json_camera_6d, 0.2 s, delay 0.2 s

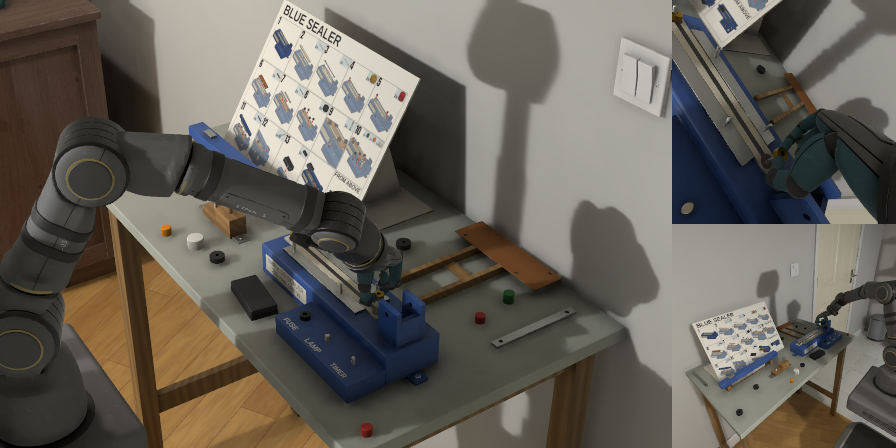R 63 107 1572, 0 84 54, 66 -40 63, 5, tips 15 26 90, 15 49 92, 6 37 54. Base. Camera 1018, 0 -84 -54
{"arm": {"position": [0.063, 0.107, 1.572], "rotation": [-0.747, -0.359, 0.559, 0.664, -0.404, 0.629], "gripper": 0.005, "thumb": [0.015, 0.026, 0.090], "index": [0.015, 0.049, 0.092], "middle": [0.006, 0.037, 0.054]}, "base": [0.000, 0.000, 0.000]}

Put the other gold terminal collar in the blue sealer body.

{"arm": {"position": [0.064, 0.109, 1.573], "rotation": [-0.747, -0.358, 0.560, 0.665, -0.404, 0.628], "gripper": 0.000, "thumb": [0.015, 0.029, 0.089], "index": [0.015, 0.046, 0.090], "middle": [0.006, 0.037, 0.057]}, "base": [0.000, 0.000, 0.000]}
